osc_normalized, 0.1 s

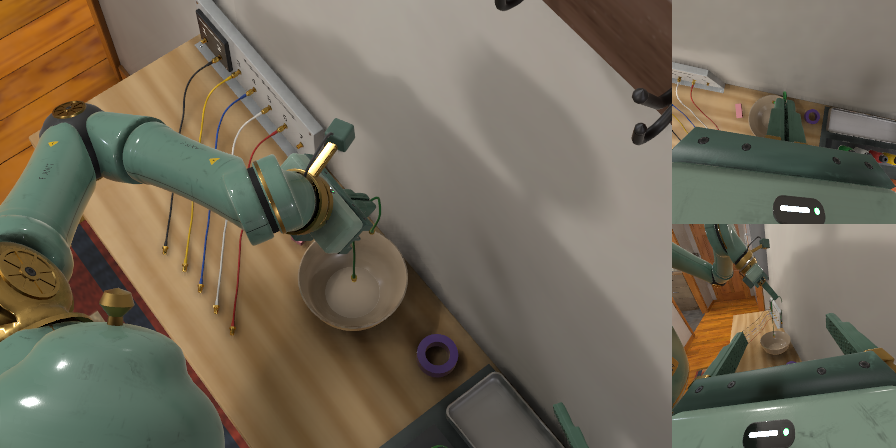R 377 -107 321, 29 95 -7, 94 -27 21, 110. L 434 210 274, 61 0 -80, 0 -100 1, 2. Camera 100 -198 1344, 25 34 -91, 80 -60 -1

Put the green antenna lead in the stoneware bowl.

[0.000, 0.000, 0.000, 0.000, 0.000, 0.000, -1.00, 0.001, -0.010, -0.085, 0.002, -0.017, 0.000, 0.94]
